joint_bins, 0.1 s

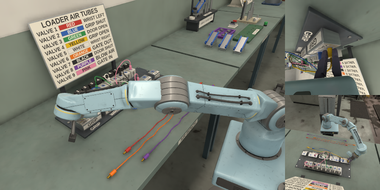R joints -45 66 -35 46 -29 75 62, 723 293 913, 43 -47 -77, 75 66 1, 12. Torso joints 470. Base. Camera 160 735 1472, 42 -71 -57, -87 -49 -3

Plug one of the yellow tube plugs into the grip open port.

128 128 128 128 128 128 128 2 128 128 128 128
